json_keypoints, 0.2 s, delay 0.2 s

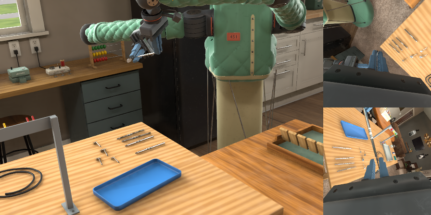R 690 -435 1096, 91 -19 -37, 27 -42 87, 13. L 758 -331 1138, -39 1 -92, 85 -38 -36, 5. Camera 2005 -106 1402, -92 -17 -36, -15 99 -6
{"right": {"points": [580.8, -411.8, 1140.9, 685.6, -428.1, 1082.3, 694.2, -441.7, 1110.7]}, "left": {"points": [804.3, -332.2, 1248.0, 768.1, -335.5, 1133.0, 747.1, -326.1, 1142.0]}}

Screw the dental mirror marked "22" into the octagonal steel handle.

{"right": {"points": [578.5, -408.8, 1136.8, 685.2, -427.5, 1082.7, 692.6, -440.6, 1111.6]}, "left": {"points": [807.4, -332.9, 1246.1, 766.6, -334.0, 1132.8, 749.8, -326.5, 1140.6]}}
